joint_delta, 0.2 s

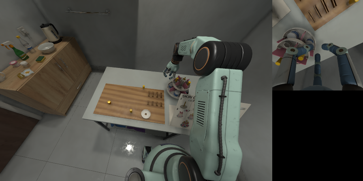R joints -1 45 73 0 57 -24, 616 14 976, 1 0 -100, 90 44 1, 28, tips 0 -22 147, 19 11 147, -19 11 147. Torso joints 319. Base. Camera 38 220 1559, 55 8 -83, 14 -99 0

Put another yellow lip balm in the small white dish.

R447509528495464531501t500500500i500499500m500500500 B500500500
